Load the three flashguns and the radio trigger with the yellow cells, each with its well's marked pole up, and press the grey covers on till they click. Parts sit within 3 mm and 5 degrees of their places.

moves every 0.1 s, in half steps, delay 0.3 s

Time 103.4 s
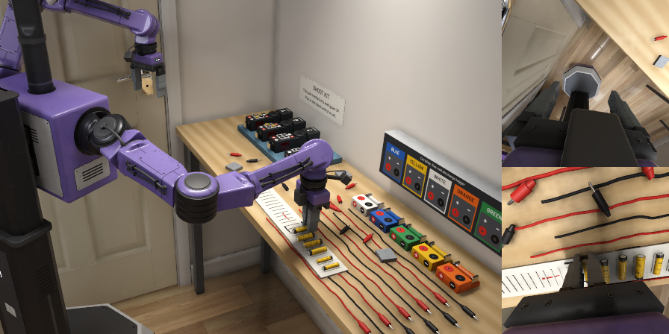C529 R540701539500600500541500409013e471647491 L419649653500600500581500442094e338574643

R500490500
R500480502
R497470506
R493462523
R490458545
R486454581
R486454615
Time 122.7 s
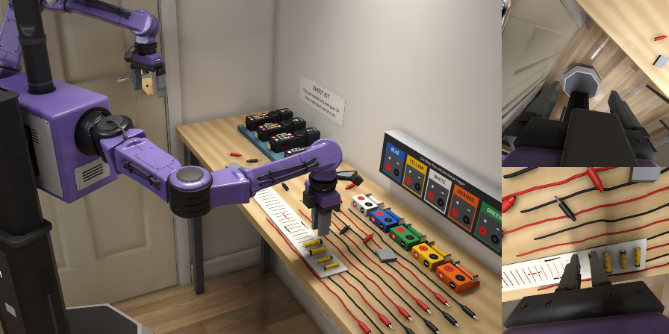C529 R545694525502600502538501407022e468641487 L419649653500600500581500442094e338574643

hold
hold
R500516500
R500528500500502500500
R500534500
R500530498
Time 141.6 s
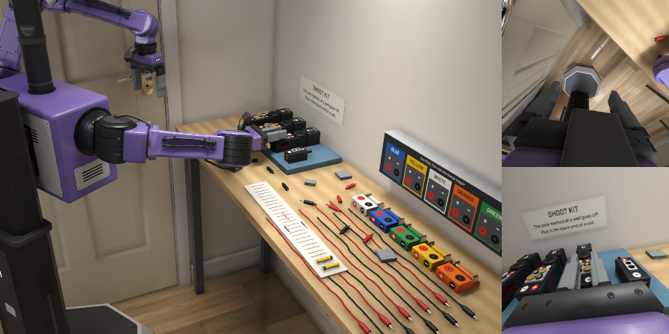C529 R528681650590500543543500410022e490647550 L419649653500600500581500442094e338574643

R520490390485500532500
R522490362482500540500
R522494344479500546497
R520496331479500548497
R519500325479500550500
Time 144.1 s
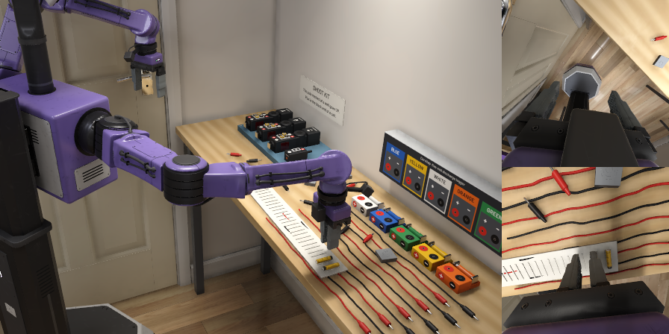C529 R550694510503600502541501409019e467633485 L419649653500600500581500442094e338574643

hold
hold
R500514500500502500500
R500528500
R500534500
R500530500500502500500
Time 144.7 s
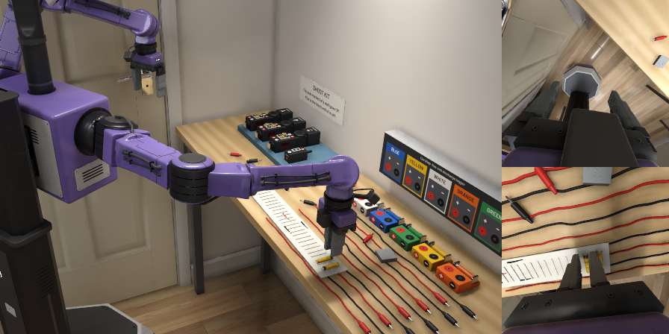C529 R551695507500600500541500409019e469633488 L419649653500600500581500442094e338574643

R500520500
R500510500500500500481
hold
R500500500
hold
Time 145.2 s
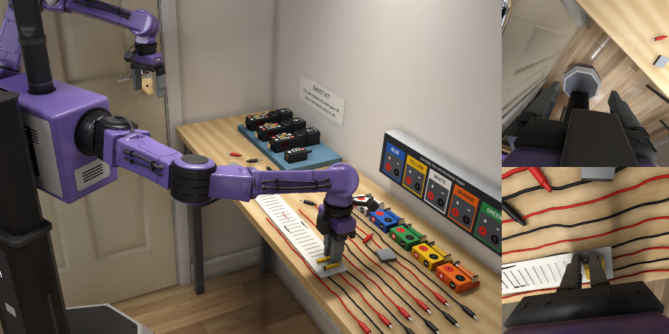C529 R551701507500600500540500408019e470634488 L419649653500600500581500442094e338574643

R500498500
R500494500
R500490500
R500482500500502498500
R497474504503500494500
R495462518506500487500
R491452535509500479500
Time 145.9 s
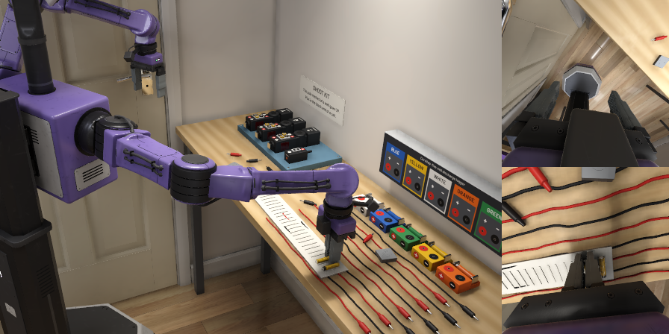C529 R551700507500600500540500408009e470634488 L419649653500600500581500442094e338574643

R486444567514500470500e449492458
R482440598517498462500
R481438631520498456500
R482438655523498455500
R486438670523498455500
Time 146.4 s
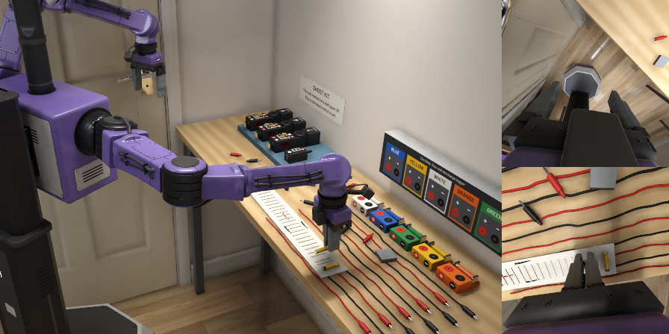C529 R550693512510599504540500408009e465634484 L419649653500600500581500442094e338574643

R487442678525498453500
R491448678525498453500
R489458680525498453500
R489466680523498453500e542504532
R487474680523498453500
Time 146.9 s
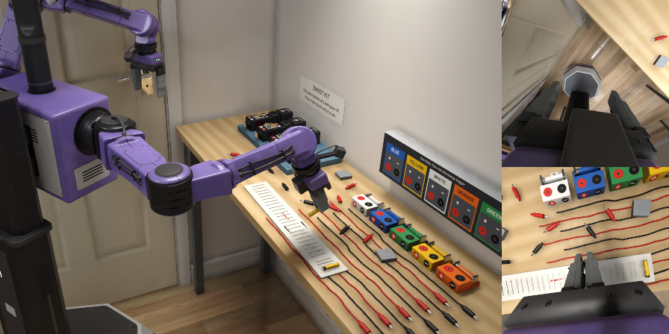C529 R547682540539591517541500409009e460636480 L419649653500600500581500442094e338574643

R487478680523498453500
R485484678523498453500
R485486678523498453500
R485488678521498452500
R485490678520498456500
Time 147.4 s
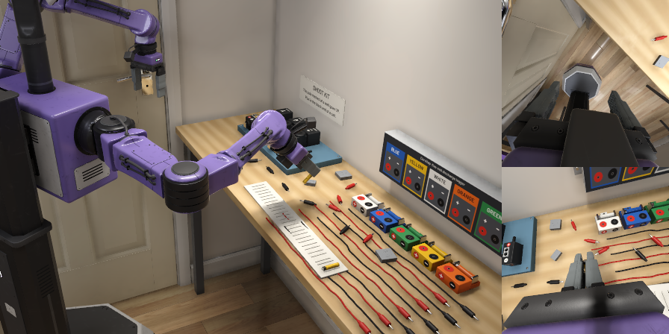C529 R545675575564571530542500409009e468637486 L419649653500600500581500442094e338574643

R487492676517498462500
R491500666512500471500
R495510649509500481500e549512640
R497518619e532516614
R502524585
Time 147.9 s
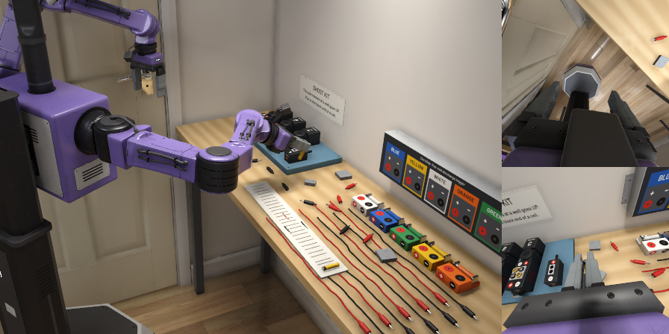C529 R543673610581544539543500410009e483637506 L419649653500600500581500442094e338574643

R505522551
R504518527
hold
hold
hold
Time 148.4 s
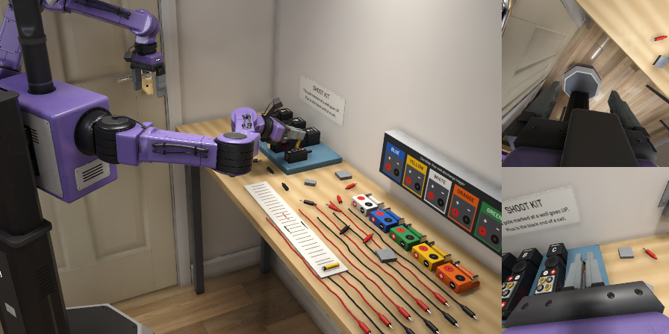C529 R542675632584536540543500410009e490640528 L419649654500600500581500442094e338574643

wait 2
R502504498
R504508501
R506510501500500498500
R504508503501500494500
R500506500506500489500
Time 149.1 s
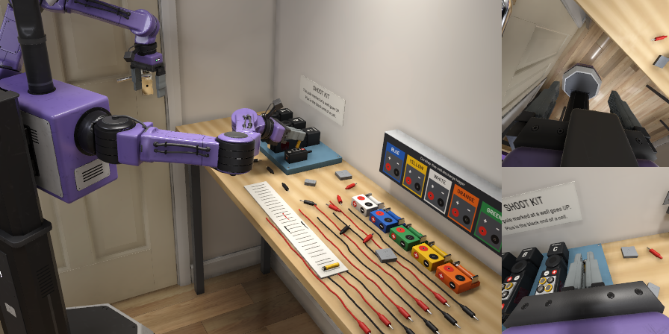C529 R542677634584536540543500410009e490640530 L419649653500600500581500442094e338574643

R496502497509500481500
R492502497512500475500
R491502495512500471500
R490502497514500472500
R490502497514500474500
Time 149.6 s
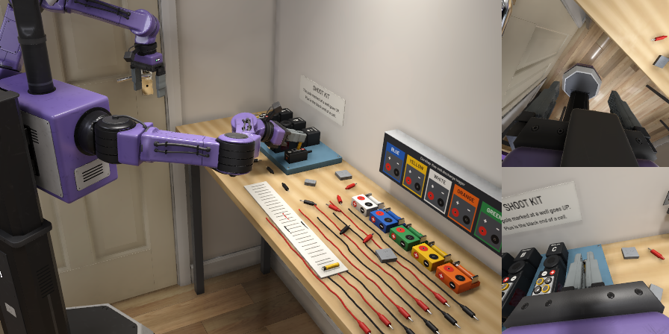C529 R543678634586531541543500410009e490641530 L419649653500600500581500442094e338574643

R490506497511500477500
R492506497509500481500
R492510497506500483500
R494510497506500487500
R496512497505500491500
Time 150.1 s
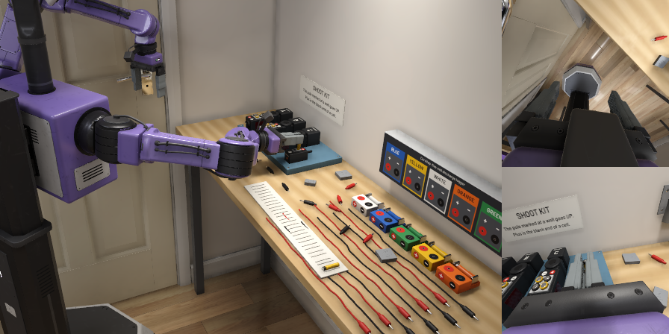C529 R541679633590512543543500410009e490644531 L419649653500600500581500442094e338574643

R496514499503500494500
R496514499503500494500
R498512500
R498512500
R500510500500500498510
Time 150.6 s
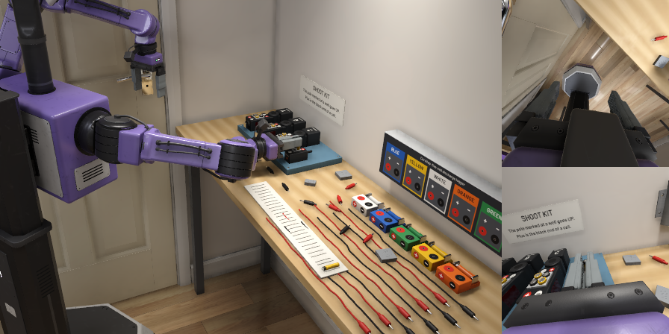C529 R540681633590502543543500410009e490646532 L419649653500600500581500442094e338574643

hold
hold
hold
hold
hold
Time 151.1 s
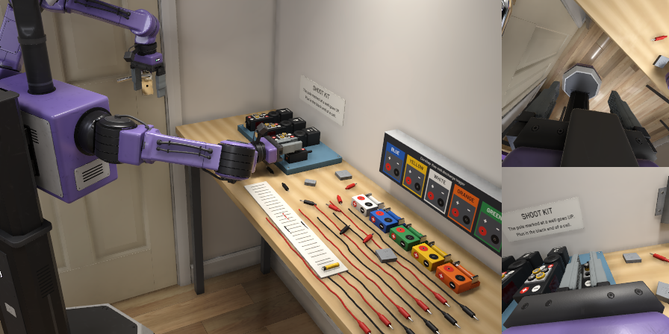C529 R540683633590500543543500410019e490647533 L419649653500600500581500442094e338574643

hold
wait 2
R498492498
R499484492496500501500
R502476472485500504500
R503472448473498506500
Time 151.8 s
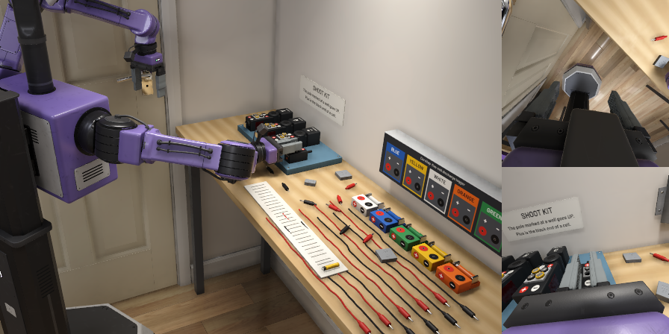C529 R540683633590500543543500410019e490647534 L419649653500600500581500442094e338574643

R507476408456496510500
R508486372443494514507
R512494342434490521500
R511498324430488526513
R510502314427482530500
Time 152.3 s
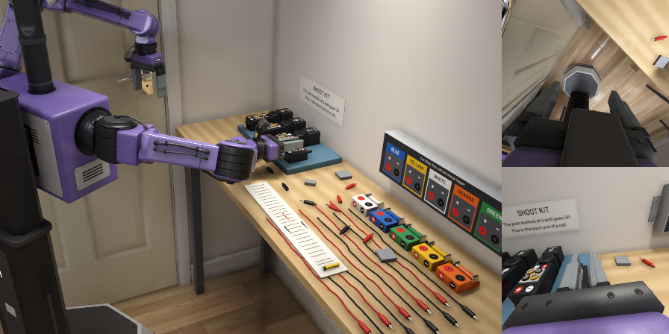C529 R540680626590508543544490411019e489643525 L419649654500600500581500442094e338574643

R509502311429478532507e390478353 Le500500502
R509502311431472533500e388472375 Le500500502
R511500310433468533508
R511498310434464535500
R511496308436462535506
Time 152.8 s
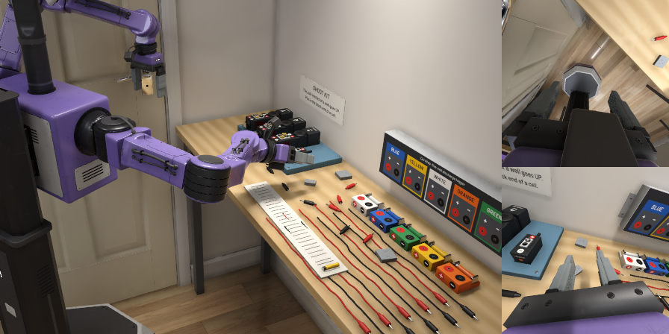C529 R543679593582542538555459427041e474638493 L419649653500600500581500442094e338574643

R511496310438458538500
R511498310442456538500
R511498310446452541500
R511500310449450543500
R511502310453448546500
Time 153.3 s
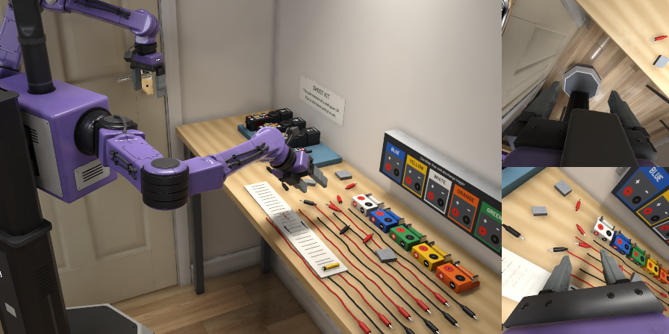C529 R545680555561574529578449463055e456630478 L419649653500600500581500442094e338574643

R510510314457446546500e531460527
R508530329461446547500e549470537
R507550352465448546500
R504568387472456540500
R503576422479466531500
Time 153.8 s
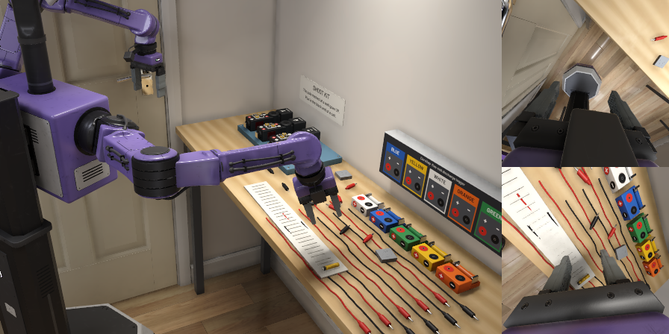C529 R548680518530594514595469507055e454623477 L419649653500600500581500442094e338574643

R500566456487478522500
R499548478492488513500
R499524492495494507500
hold
hold
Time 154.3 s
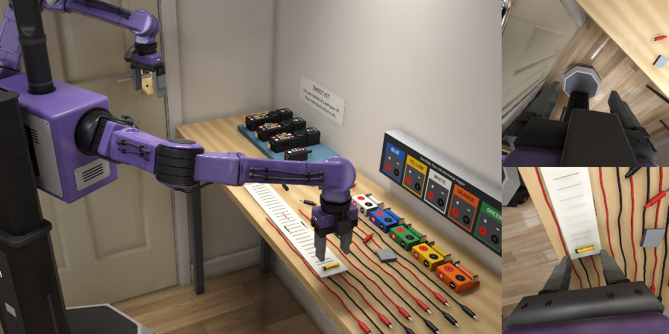C529 R549692497503600502593496538055e465623485 L419649653500600500581500442094e338574643

R500502500
hold
hold
R502500502
R505502505
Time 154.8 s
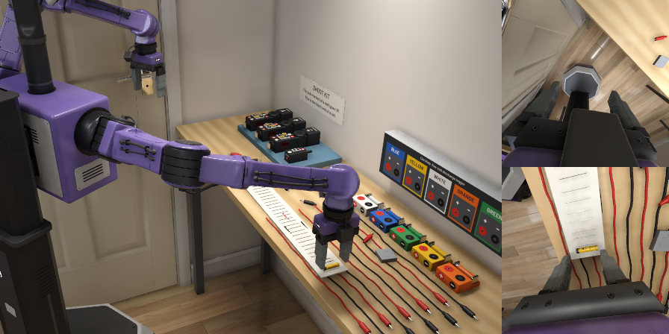C529 R549695496500600500591500540055e467625486 L419649653500600500581500442094e338574643

R505516505
R504532503
R502542502
R500542500
R500528500
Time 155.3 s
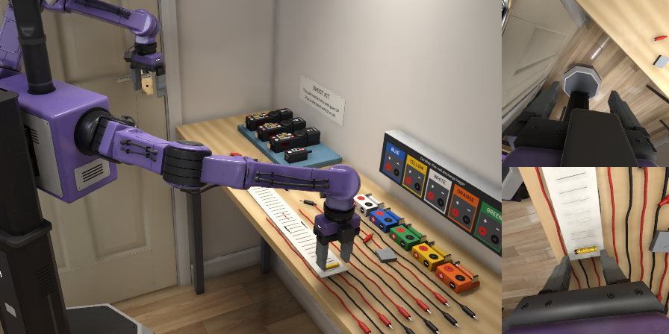C529 R549696496500600500592500540055e467625487 L419649653500600500581500442094e338574643

hold
R498508500500500500460
R498508500500500500460
R498508500500500500460
R500508502500500500490
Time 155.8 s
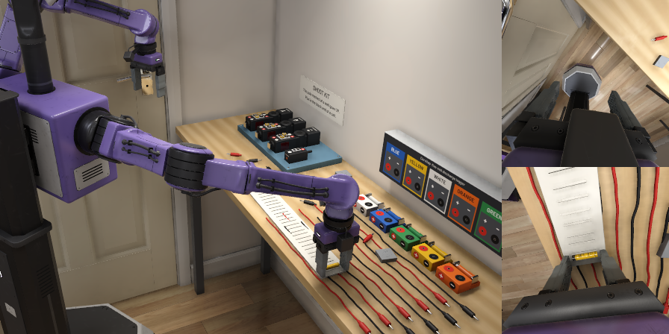C529 R550701496500600500592500540054e468627488 L418649654500600500581500442094e338574643

R500506502500500500490
R500500502500500500490
R500490502
R500476502
R499462504
R494458515
R487464535
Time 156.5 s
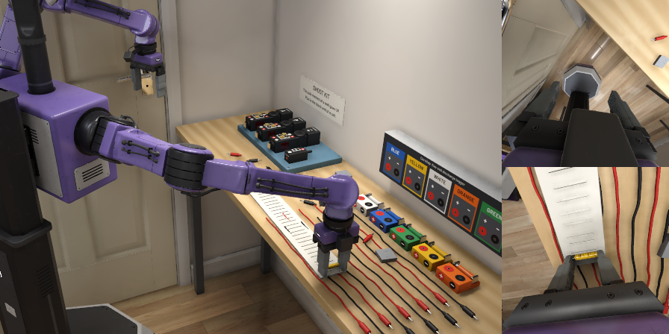C529 R549701496500600500591500541044e468627487 L419649653500600500581500442094e338574643

R478476557e491486495
R475486573e494486497
R473492575
R476498569
R481512546
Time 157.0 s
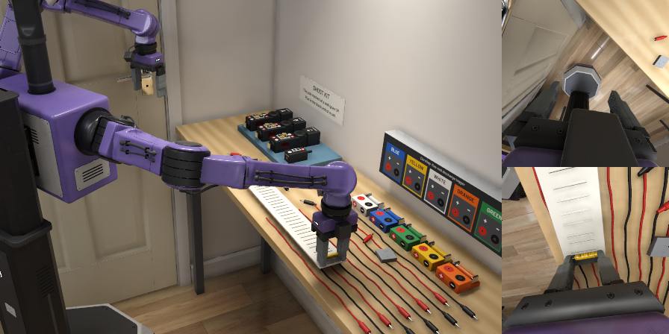C529 R548695500501600498592500540044e467625486 L419649653500600500581500442094e338574643

R490526527
R494530511
R497528506506498503500
R498518502
R498512500
